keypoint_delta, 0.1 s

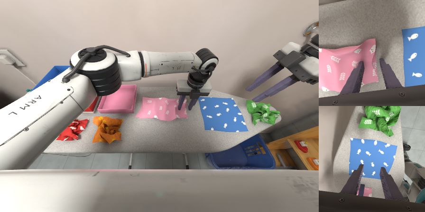R 374 316 281, -25 97 0, 0 0 -100, 45. L 131 452 310, -5 100 1, 100 5 0, 43. Base. Head 0 55. Camera 1345, 0 82 57, 100 0 0

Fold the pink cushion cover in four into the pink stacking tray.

R500500500 L495503500481500500512500500 B500500500 E500500
